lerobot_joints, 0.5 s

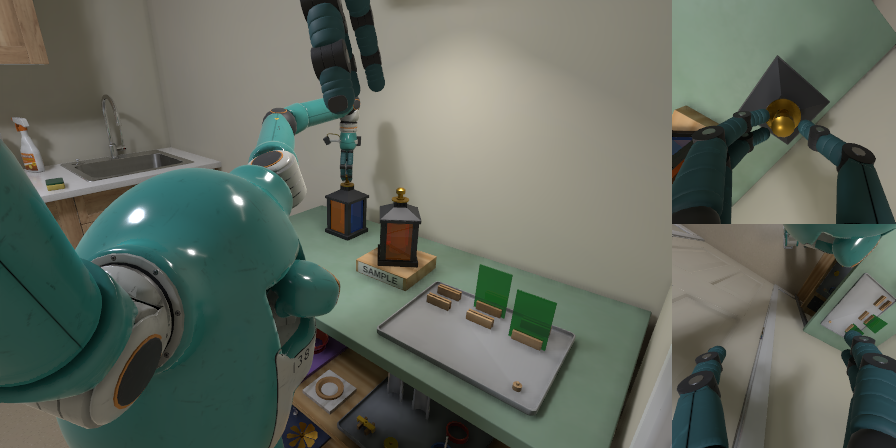R joints -6 146 82 87 -38 115 152, 238 -178 550, 25 0 -97, 0 100 0, 126, tips 0 -75 146, 12 74 147, -12 74 147. L joints 111 131 -106 57 -81 97 39, 104 794 213, -1 0 -100, -3 100 0, 31, tips 0 25 146, 12 -24 146, -12 -23 147. Torso joints 477. Base. Camera 275 -481 561, -15 91 -38, 99 16 0
{"right_j1.pos": -5.8, "right_j2.pos": 146.4, "right_j3.pos": 82.3, "right_j4.pos": 87.4, "right_j5.pos": -37.5, "right_j6.pos": 115.5, "right_j7.pos": 151.9, "right_grip.pos": 100, "right_thumb_x.pos": 0.0, "right_thumb_y.pos": -74.9, "right_thumb_z.pos": 145.6, "right_index_x.pos": 11.5, "right_index_y.pos": 73.6, "right_index_z.pos": 146.7, "right_middle_x.pos": -11.5, "right_middle_y.pos": 73.6, "right_middle_z.pos": 146.7, "left_j1.pos": 111.0, "left_j2.pos": 130.6, "left_j3.pos": -106.2, "left_j4.pos": 57.0, "left_j5.pos": -81.2, "left_j6.pos": 96.9, "left_j7.pos": 38.8, "left_grip.pos": 25, "left_thumb_x.pos": 0.0, "left_thumb_y.pos": 24.6, "left_thumb_z.pos": 145.7, "left_index_x.pos": 11.5, "left_index_y.pos": -23.8, "left_index_z.pos": 146.2, "left_middle_x.pos": -11.5, "left_middle_y.pos": -23.2, "left_middle_z.pos": 146.5, "t1.pos": 477.0, "forward.pos": 0.0, "left.pos": 0.0, "turn_left.pos": 0.0}

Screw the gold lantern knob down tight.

{"right_j1.pos": -5.7, "right_j2.pos": 146.4, "right_j3.pos": 82.4, "right_j4.pos": 87.4, "right_j5.pos": -37.5, "right_j6.pos": 115.6, "right_j7.pos": 152.0, "right_grip.pos": 100, "right_thumb_x.pos": 0.0, "right_thumb_y.pos": -74.9, "right_thumb_z.pos": 145.6, "right_index_x.pos": 11.5, "right_index_y.pos": 73.6, "right_index_z.pos": 146.8, "right_middle_x.pos": -11.5, "right_middle_y.pos": 73.6, "right_middle_z.pos": 146.8, "left_j1.pos": 109.0, "left_j2.pos": 130.8, "left_j3.pos": -105.5, "left_j4.pos": 57.5, "left_j5.pos": -80.0, "left_j6.pos": 96.2, "left_j7.pos": 105.0, "left_grip.pos": 25, "left_thumb_x.pos": 0.0, "left_thumb_y.pos": 25.1, "left_thumb_z.pos": 145.7, "left_index_x.pos": 11.5, "left_index_y.pos": -23.9, "left_index_z.pos": 146.2, "left_middle_x.pos": -11.5, "left_middle_y.pos": -23.3, "left_middle_z.pos": 146.4, "t1.pos": 476.6, "forward.pos": 0.0, "left.pos": 0.0, "turn_left.pos": 0.0}
